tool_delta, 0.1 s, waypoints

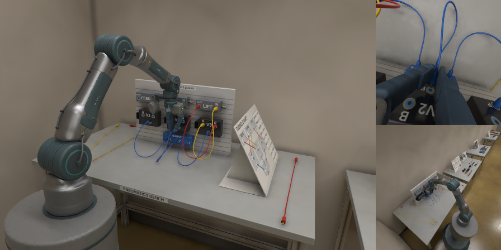R -67 467 1337, 4 99 10, -92 0 40, 11. Base. Camera 593, 1 31 95, 100 -3 0

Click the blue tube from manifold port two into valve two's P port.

R494500502499501501497 B500501500
